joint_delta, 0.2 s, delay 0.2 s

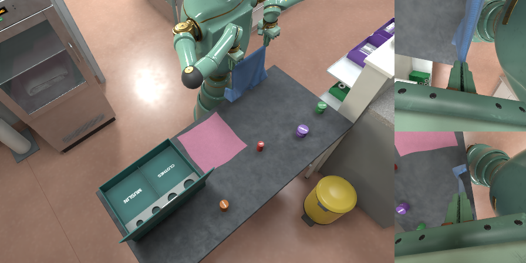R joints 103 36 -82 144 141 -113 55, 252 -119 311, 1 0 -100, -100 -1 -1, 3. L joints 116 37 -94 143 138 -99 45, 254 123 313, 0 0 -100, -100 0 0, 3. Torso joints 396. Base. Camera 981 -820 1398, -43 26 -86, 62 78 -8

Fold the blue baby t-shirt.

R473506489484470491480498 L474503486482469495483497 B500500500
